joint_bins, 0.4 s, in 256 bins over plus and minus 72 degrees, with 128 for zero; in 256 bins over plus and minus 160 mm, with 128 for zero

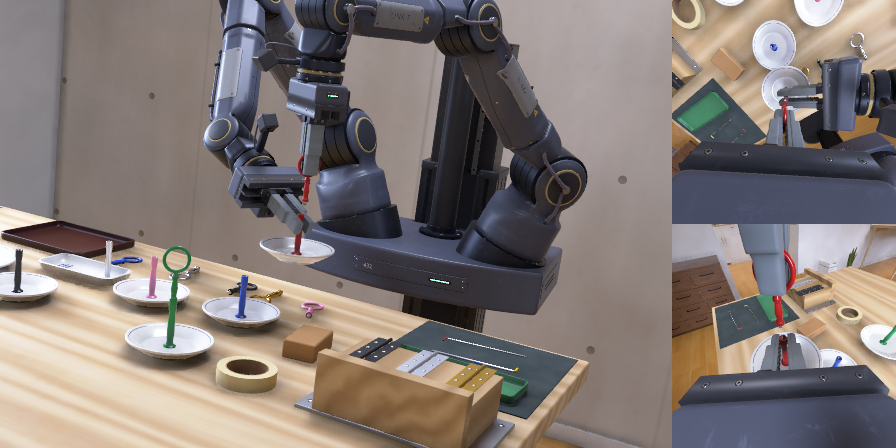R joints 13 34 8 110 82 38 37, 536 -74 936, 47 80 -38, 86 -50 1, 9. L joints -49 58 -35 47 11 90 159, 536 -72 1022, 0 0 -100, -71 -70 0, 4. Torso joints 455. Camera 1753 424 1223, -92 -34 -21, -36 92 12

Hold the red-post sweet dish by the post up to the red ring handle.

128 128 128 128 128 128 128 0 128 128 128 128 128 127 128 0 128
